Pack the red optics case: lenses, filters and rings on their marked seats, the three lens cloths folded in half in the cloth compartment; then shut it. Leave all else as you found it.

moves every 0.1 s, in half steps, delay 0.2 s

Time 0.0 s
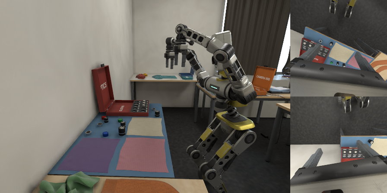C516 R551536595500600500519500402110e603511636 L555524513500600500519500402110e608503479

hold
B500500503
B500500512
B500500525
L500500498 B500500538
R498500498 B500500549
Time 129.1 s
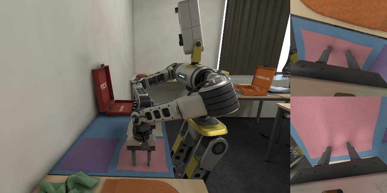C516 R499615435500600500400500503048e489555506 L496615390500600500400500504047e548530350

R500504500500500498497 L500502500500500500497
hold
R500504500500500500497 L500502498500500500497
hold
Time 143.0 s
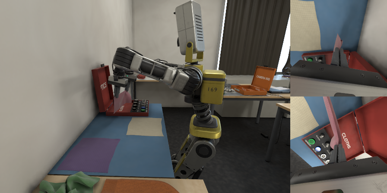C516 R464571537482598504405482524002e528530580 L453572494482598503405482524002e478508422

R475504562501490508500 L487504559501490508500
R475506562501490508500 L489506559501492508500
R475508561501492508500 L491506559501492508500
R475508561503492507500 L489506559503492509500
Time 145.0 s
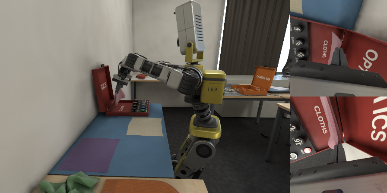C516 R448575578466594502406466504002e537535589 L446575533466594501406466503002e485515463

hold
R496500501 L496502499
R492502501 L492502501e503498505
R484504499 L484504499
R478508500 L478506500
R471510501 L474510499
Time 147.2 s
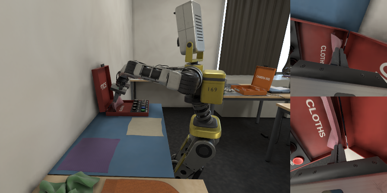C516 R444593578466594502406466503002e534542586 L443593533465594501406465503002e484524466

R526524501 L525524498
R524522500 L525524498
R524524500 L525524498
R524524500 L524524500
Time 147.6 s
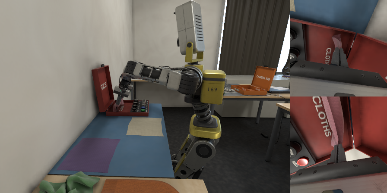C516 R450598578466594502406466503002e539545590 L448598533466594501406465503002e484525465

R524526500 L524524500
R524524500 L524524500
R525524498 L527524499
R527524499 L527524499
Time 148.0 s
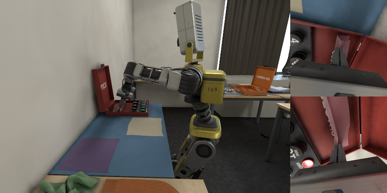C516 R455603578466594502406466503002e543547593 L453603533466594501406466503002e483526465

R525522498 L525522498
R522518500 L522520500
R520518500498498500500 L520516500
R516512501 L516512499
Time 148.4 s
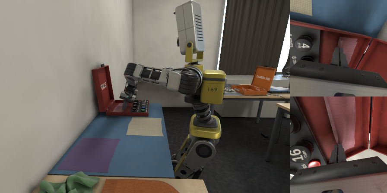C516 R460608577466594502406466504002e547549595 L458608532466594501406466503002e483527466

R508506499500500500500 L510508500
hold
R502502500
hold
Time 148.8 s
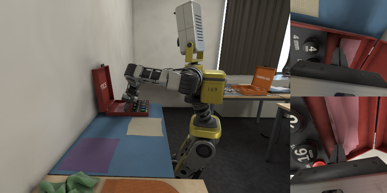C516 R463610577466594501406466503002e550550597 L461610532466594501406466503002e484528466

hold
hold
R498500500500500500520 L500500500500500500520
hold
R500500500
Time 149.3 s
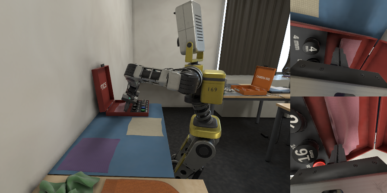C516 R463610577466594501406466503002e550550597 L461611532466594501406466503002e484528466

hold
hold
hold
R502494500 L502494500
R506488501 L506486499
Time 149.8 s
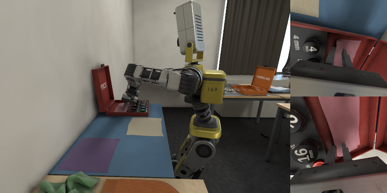C516 R463610577466594501406466503022e550550597 L461611532466594501406466503022e484528466

R508474499 L510474500500500498500e501478496
R511464498500500498500 L512464500499500496500e503472496
R510452500499500494500 L508454499499500494500
R508448499500500490500 L506448499500500490500
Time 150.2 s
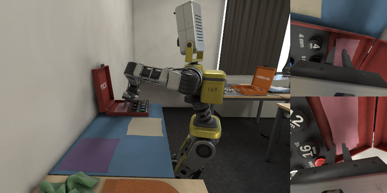C516 R464607577466594501406466503022e551549598 L463607532466594501406466503022e484526466

R504444501500500488500 L504444499500500488500
R504444499500500488500 L504444501500500488500
R504448499500500490500 L504450501500500490500
R504456501500500490500 L504456499499500492500
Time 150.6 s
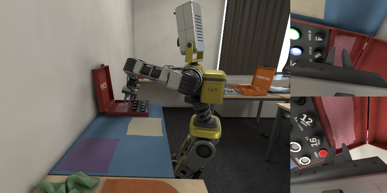C516 R466595577473596501404473503022e550544598 L464595532473596501404473503022e483521463

R502470500 L502468500499500494500
R500482500501500496500 L502482500
R500492500 L502492500
R500498500
